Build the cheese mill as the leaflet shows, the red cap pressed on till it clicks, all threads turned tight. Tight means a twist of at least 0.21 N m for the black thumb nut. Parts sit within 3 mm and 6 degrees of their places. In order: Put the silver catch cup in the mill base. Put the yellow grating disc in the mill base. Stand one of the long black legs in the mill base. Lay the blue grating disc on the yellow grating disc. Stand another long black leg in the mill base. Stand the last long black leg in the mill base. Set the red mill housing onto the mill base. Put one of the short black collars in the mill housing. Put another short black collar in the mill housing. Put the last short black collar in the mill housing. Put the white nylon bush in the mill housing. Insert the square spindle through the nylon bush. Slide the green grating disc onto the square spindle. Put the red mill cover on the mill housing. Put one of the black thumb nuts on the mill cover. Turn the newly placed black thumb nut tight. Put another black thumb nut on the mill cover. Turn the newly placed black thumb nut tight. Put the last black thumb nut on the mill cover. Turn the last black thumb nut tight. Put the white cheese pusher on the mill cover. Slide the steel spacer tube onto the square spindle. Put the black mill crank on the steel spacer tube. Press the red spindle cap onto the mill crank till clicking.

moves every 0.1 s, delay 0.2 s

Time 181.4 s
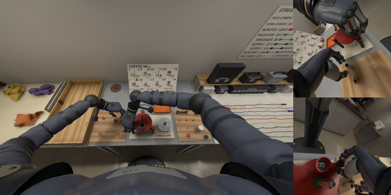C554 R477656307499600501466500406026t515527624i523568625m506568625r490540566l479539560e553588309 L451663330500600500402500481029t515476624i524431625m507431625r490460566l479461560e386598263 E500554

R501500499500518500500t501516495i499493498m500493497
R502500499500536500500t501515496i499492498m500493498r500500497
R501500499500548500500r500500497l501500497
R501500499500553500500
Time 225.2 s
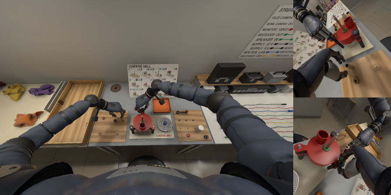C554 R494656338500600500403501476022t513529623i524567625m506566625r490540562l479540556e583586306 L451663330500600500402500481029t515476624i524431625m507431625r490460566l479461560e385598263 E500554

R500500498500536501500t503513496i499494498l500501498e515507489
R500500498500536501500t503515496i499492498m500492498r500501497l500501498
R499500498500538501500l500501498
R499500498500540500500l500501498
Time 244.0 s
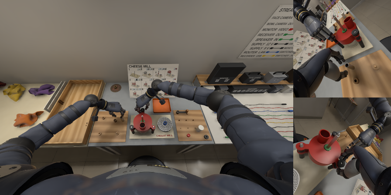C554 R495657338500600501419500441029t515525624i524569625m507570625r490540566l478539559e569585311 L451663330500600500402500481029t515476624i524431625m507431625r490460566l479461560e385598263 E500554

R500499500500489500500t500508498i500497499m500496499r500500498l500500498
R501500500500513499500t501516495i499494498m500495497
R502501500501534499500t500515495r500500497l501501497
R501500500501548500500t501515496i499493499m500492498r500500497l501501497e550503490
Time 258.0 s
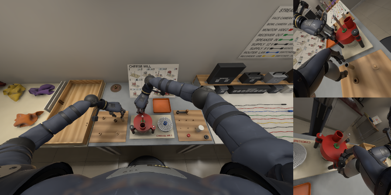C554 R495657338500600501437500422021t514529624i524565625m506567625r490540561l479540555e567585311 L451663330500600500402500481029t515476624i524431625m507431625r490460566l479461560e386598263 E500554

R501500501500540501500t505522492i498489496l500500498
R501500501500540501500m500487495r500501498l500501498
R501500501500540500500r499501498
R501500501500539500500e522500491
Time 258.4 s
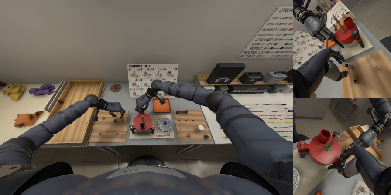C554 R495657338500600500405500470021t514530623i524566625m506567625r490541558l479540553e582586307 L451663330500600500402500481029t515476624i524431625m507431625r490460566l479461560e386598264 E500554

R501499500500537501500e517517482
R501499500500538501500t505521493i498488497r500501499l500501499e511535472
R501500501500540500500
R501499502500541500500e496533474
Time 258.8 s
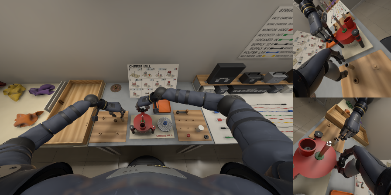C554 R495657337499600500403499526021t513531623i524566625m506567625r490542557l478541551e590593299 L451663330500600500402500481029t515476624i524431625m507431625r490460566l479461560e386598263 E500554

R501499502501540500500
R502500502501534499500
R502500502501526499500t509522493
R503499503501515499500
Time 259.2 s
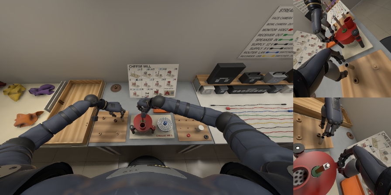C554 R495657337499600500434499575021t512530623i524565625m506567625r490543556l478542551e586606290 L451663330500600500402500481029t515476624i524431625m507431625r490460566l479461560e386598264 E500554

R504500503500506499500
hold
hold
R501500500500500500500
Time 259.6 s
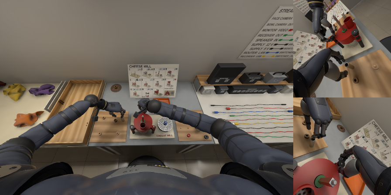C554 R495657337499600500448500586020t514531624i524563625m507567625r490543556l478542551e584608288 L451663330500600500402500481029t515476624i524431625m507431625r490460566l479461560e386598264 E500554

hold
R502500501
hold
R501500500500500500500
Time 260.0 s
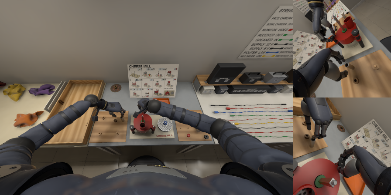C554 R494657337499600500448499586020t514531624i524563625m507567625r490543556l478542551e584609288 L451663330500600500402500481029t515476624i524431625m507431625r490460566l479461560e386598263 E500554

Rt508521492m499486494
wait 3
R502500501t504512496i499495498m499492497
R503500502500501499500t500501500i500499500m500499500
R504499503t500499500i500501500m500501500
Rt500498500i500503500m500502500
Rt499497500i499503500m500504500
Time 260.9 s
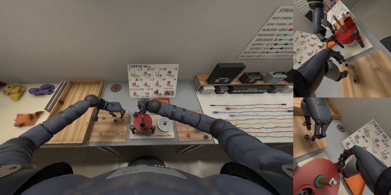C554 R494657337499600500449499586022t515529624i525564625m506568626r490543556l478542551e584608288 L451663330500600500402500481029t515476624i524431625m507431625r490460566l479461560e386598263 E500554

R502501501i499503500m500504500
R501501500t499498500m500501500
hold
hold
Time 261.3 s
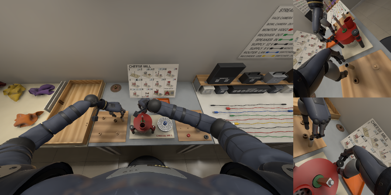C554 R495657338499600500449500586029t515526624i524569625m506572625r490543556l478542551e584608288 L451663330500600500402500481029t515476624i524431625m507431625r490460566l479461560e386598263 E500554

hold
hold
Ri500499499
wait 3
R501489499t500497500i500501500m500502500r500499502l500499501
R504479498i500502501r500499504l500498504
R516473495501503500500t500497500i500502501m500501500l501497504
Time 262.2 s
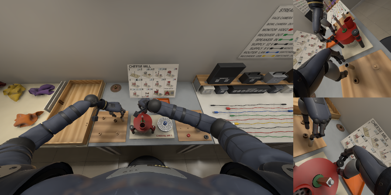C554 R495657338499600500449500586030t514525624i524570624m506571625r490543556l478542551e584608288 L451663330500600500402500481029t515476624i524431625m507431625r490460566l479461560e386598263 E500554

R531472490501506500500r500499506l501498505
R541479486500507500500l500500503
R547487484499508500500r500499505l500500503e539489482
R549494483499509500500r500500502l500500503
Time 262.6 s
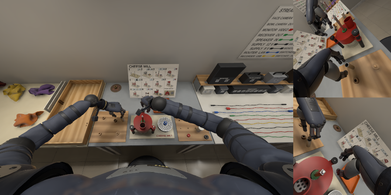C554 R504645335499600501454499589035t514522624i524572625m506572625r490541562l479539556e595605285 L451663330500600500402500481029t515476624i524431625m507431625r490460566l479461560e386598263 E500554

R549497484500509500500r500500502l501500502
R549500483500508499500
R549502483499508499500l501500501
R548504483499509500500
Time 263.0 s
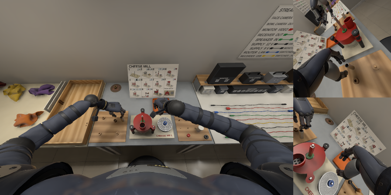C554 R525643328499600501466499594035t514522624i524572625m506572625r490540565l479539559e612599273 L451663330500600500402500481029t515476624i524431625m507431625r490460566l479461560e386598263 E500554

R549505483500509500500e534472468
R549507484500509500500e532467469
R548508484499508500500
R548509484500508500500
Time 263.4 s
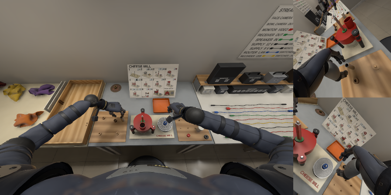C554 R547644320499600501479499598035t514522624i524572625m506572625r490540566l479539560e627587259 L451663330500600500402500481029t515476624i524431625m507431625r490460566l479461560e386598263 E500554

R548510484500509500500
R547512484500509500500
R547513484500508500500
R547515484500508500500
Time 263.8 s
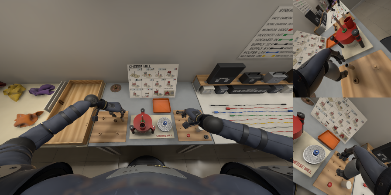C554 R568649314499600501492499600035t514522624i524572625m506572625r490540566l479539560e637572247 L451663330500600500402500481029t515476624i524431625m507431625r490460566l479461560e386598263 E500554

R547516484499509499500
R546518484499509499500
R545521485500508500500
R542525486500507500500
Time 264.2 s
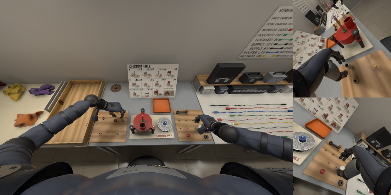C554 R589655307499600500504500600035t514522624i524572625m506572625r490540566l479539560e640558242 L451663330500600500402500481029t515476624i524431625m507431625r490460566l479461560e386598263 E500554

R538529487500507500500
R527533490500505500500
R515534494500503500500
R506528498
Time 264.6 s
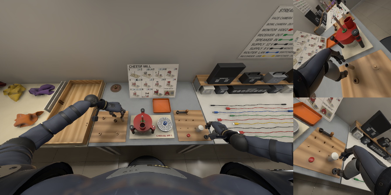C554 R606667301499600500515500599035t514522624i524572625m506572625r490540566l479539560e640558241 L451663330500600500402500481029t515476624i524431625m507431625r490460566l479461560e386598263 E500554

R501519499
R499509500
hold
hold
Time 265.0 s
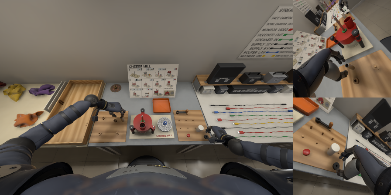C554 R609678300499600500517500599035t514522624i524572625m506572625r490540566l479539560e638566240 L451663330500600500402500481029t515476624i524431625m507431625r490460566l479461560e386598263 E500554

hold
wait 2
R500500500e499504496
Re499505490
Re498507487
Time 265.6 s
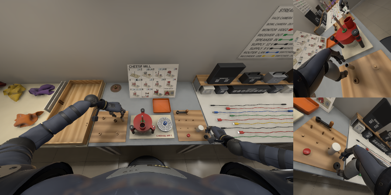C554 R609678300499600500517500599035t514522624i524572625m506572625r490540566l479539560e638567239 L451663330500600500402500481029t515476624i524431625m507431625r490460566l479461560e386598263 E500554

Re498507486
Re497509484
Re496510482
Re494513479
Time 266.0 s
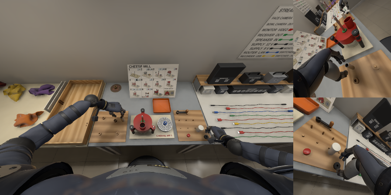C554 R609678300499600500517500599035t514522624i524572625m506572625r490540566l479539560e638570233 L451663330500600500402500481029t515476624i524431625m507431625r490460566l479461560e386598263 E500554

Re492515478
Re491516477
Re489517476
Re487519476
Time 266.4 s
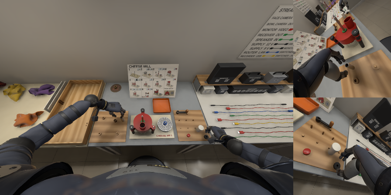C554 R609678300499600500517500599035t514522624i524572625m506572625r490540566l479539560e635576224 L451663330500600500402500481029t515476624i524431625m507431625r490460566l479461560e386598263 E500554

Re485520477
Re483521477
Re481521478
Re479522480
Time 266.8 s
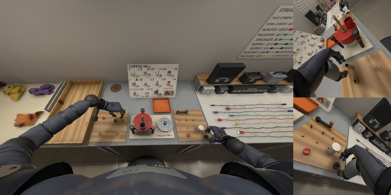C554 R609678300499600500517500599035t514522624i524572625m506572625r490540566l479539560e628584214 L451663330500600500402500481029t515476624i524431625m507431625r490460566l479461560e385598263 E500554

Re476523481
Re474524482
Re472525484
Re469526486
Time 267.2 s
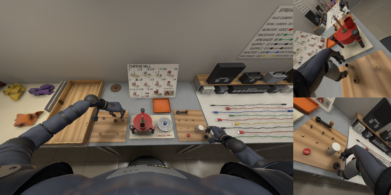C554 R609678300499600500517500599035t514522624i524572625m506572625r490540566l479539560e618594205 L451663330500600500402500481029t515476624i524431625m507431625r490460566l479461560e386598263 E500554

Re466526488
Re463527491
Re463525495
Re476516498
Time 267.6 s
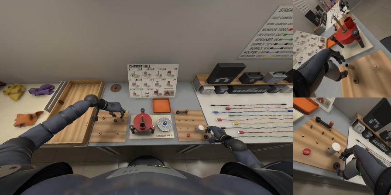C554 R609678300499600500517500599035t514522624i524572625m506572625r490540566l479539560e604605200 L451663330500600500402500481029t515476624i524431625m507431625r490460566l479461560e386598263 E500554

hold
hold
hold
R501509500
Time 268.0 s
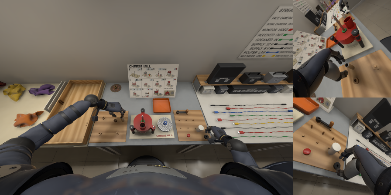C554 R609678300499600500517500599035t514522624i524572625m506572625r490540566l479539560e598609199 L451663330500600500402500481029t515476624i524431625m507431625r490460566l479461560e386598263 E500554

R501517499500501500500t501503501i500495500m500496500
R500517499t501504501m500495500
R500513500i500494500m500495500
R500508501t500505500i500494500m500495500
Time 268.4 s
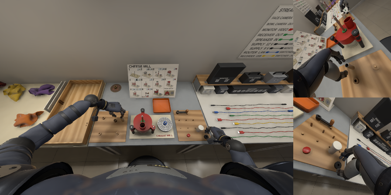C554 R609682300499600500517500598032t515523624i524570626m506570625r490540566l479539560e597610200 L451663330500600500402500481029t515476624i524431625m507431625r490460566l479461560e386598263 E500554

Rt500506500i500494500m500495500
Rt500501500i500499500m500495500
Rt500505498i499498499m500498499
Rt501511497i499495498m500497498r500500498l500500498
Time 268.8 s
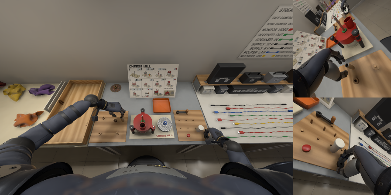C554 R609685300499600501517500598024t515526625i524564626m506565626r490540566l479539560e596611201 L451663330500600500402500481029t515476624i524431625m507431625r490460566l479461560e386598263 E500554

Rt501517495i499493498m500495497r500500497
R500498499i499492498m499493497l501500497
R500488499r500500497l501500497
R500476500t502514496r500500497
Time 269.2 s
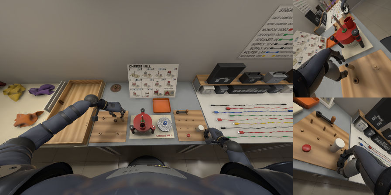C554 R609685300499600500517500598022t515528624i524564625m507565625r490540564l479539558e596611201 L451663330500600500402500481029t515476624i524431625m507431625r490460566l479461560e386598263 E500554

R498464501500498500500l500500498
R493458501499495500500r500500497l500500498
R484465501499489500500
R475478502498484500500r500501497l500501498
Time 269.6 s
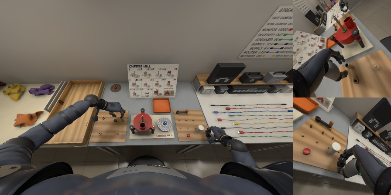C554 R608673300499600500515500599021t515528624i524564625m506565625r490540561l479539555e601606198 L451663330500600500402500481029t515476624i524431625m507431625r490460566l479461560e386598263 E500554

R471486503498482500500
R471488503498481500500
R470489503498481500500r499501498l500501499
R470490503498481500500
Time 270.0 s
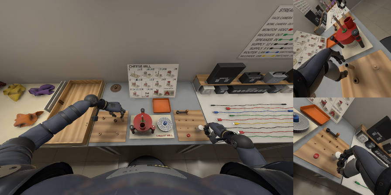C554 R597664301500600498492502600021t515528624i524564625m506565625r490541558l479540553e610600200 L451663330500600500402500481029t515476624i524431625m507431625r490460566l479461560e386598263 E500554

R471491502498481500500
R471491502498481500500r500502499l500501499e516494521
R470491503498481500500e513497523
R470492503498481500500
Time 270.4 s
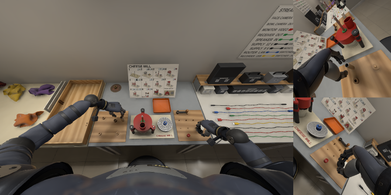C554 R585659302502600495464505593021t515528624i524564625m506565625r490542556l478541552e618597208 L451663330500600500402500481029t515476624i524431625m507431625r490460566l479461560e386598263 E500554

R471493503498481499500
R471493503498481499500
R471493502498481499500
R470493502499482499500
